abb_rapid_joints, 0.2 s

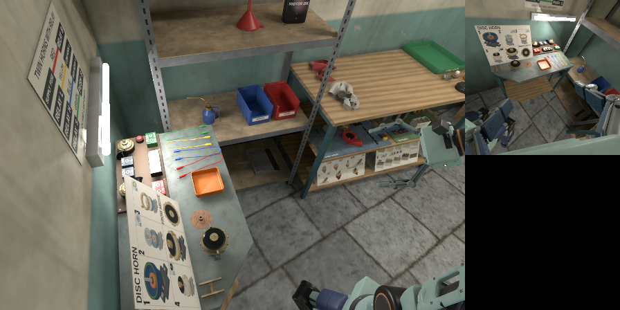R joints 59 -5 -27 113 45 86 38, 249 -289 445, 72 21 -66, 57 -73 39, 138. Torso joints 390. Base. Camera 279 349 1017, 37 -53 -76, -79 -61 4
MoveAbsJ [58.7,-5.3,-26.6,112.6,45.0,85.7,38.4], vmax, fine, tool0;
g_MoveTo 138.0;
Set_torso [389.8];
Set_base [0.0,0.0,0.0];

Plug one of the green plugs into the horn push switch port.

MoveAbsJ [58.7,-5.5,-26.5,112.8,45.0,85.7,38.5], vmax, fine, tool0;
Set_base [6.8,-34.9,3.6];
